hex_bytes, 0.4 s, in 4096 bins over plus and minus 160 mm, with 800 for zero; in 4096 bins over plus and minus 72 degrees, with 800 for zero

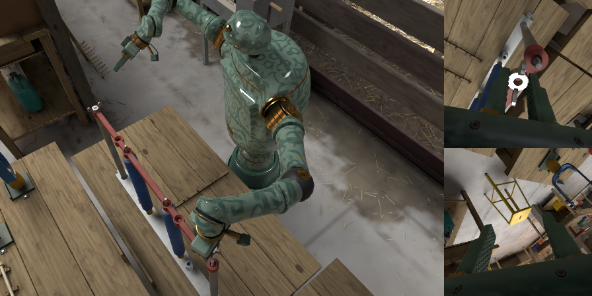R -402 912 1069, -70 68 -24, -5 -39 -92, 60. L -21 916 332, 1 100 0, -54 0 -84, 22. Base. Camera 1443, 0 81 59, 100 -1 0

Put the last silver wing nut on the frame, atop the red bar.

800800800800800800740817834805800800800FF3800800800
